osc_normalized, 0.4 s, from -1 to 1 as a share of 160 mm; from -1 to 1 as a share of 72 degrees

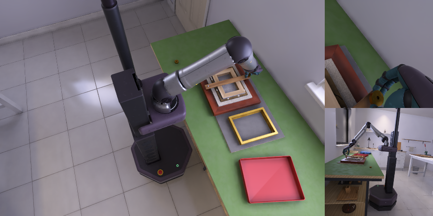R 650 76 917, 0 -1 -100, 94 35 -1, 22, tips 14 29 124, 24 66 125, 6 65 125, -10 43 56, -22 42 51. Base. Camera -83 -459 1989, 12 43 -90, 94 -35 -4

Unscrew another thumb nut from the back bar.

[0.004, 0.001, 0.006, 0.000, 0.002, 0.264, 0.87, 0.000, 0.000, 0.000, 0.000, 0.000, 0.000, 0.000, 0.000, 0.000, 0.000, 0.000, 0.000, 0.000, 0.000, 0.000, 0.000, 0.000, 0.000]
